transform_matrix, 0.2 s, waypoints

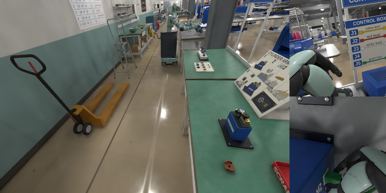R 682 -184 52, 69 73 -3, -4 0 -100, 12, tips 13 22 104, 13 58 105, 5 36 60. L 529 254 322, 36 -60 -71, -93 -15 -34, 16, tips 13 -19 105, 13 -59 106, 5 -37 62. Base. Camera 170 -3488 600, -24 77 -59, 97 21 -11
right matrix: 0.725 -0.039 0.688 0.682 -0.688 -0.001 0.726 -0.184 -0.028 -0.999 -0.028 0.052; gripper: 0.012; thumb: 0.013 0.022 0.104; index: 0.013 0.058 0.105; middle: 0.005 0.036 0.060
left matrix: -0.101 -0.927 0.362 0.529 -0.784 -0.150 -0.602 0.254 0.613 -0.344 -0.711 0.322; gripper: 0.016; thumb: 0.013 -0.019 0.105; index: 0.013 -0.059 0.106; middle: 0.005 -0.037 0.062
base: 0.000 0.000 0.000

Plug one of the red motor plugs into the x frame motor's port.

right matrix: 0.725 -0.039 0.688 0.682 -0.688 -0.001 0.725 -0.184 -0.028 -0.999 -0.028 0.052; thumb: 0.013 0.021 0.104; index: 0.013 0.057 0.105; middle: 0.005 0.036 0.061
left matrix: -0.101 -0.927 0.362 0.529 -0.784 -0.150 -0.602 0.254 0.612 -0.345 -0.712 0.322; gripper: 0.011; thumb: 0.014 -0.025 0.104; index: 0.014 -0.052 0.104; middle: 0.005 -0.036 0.063
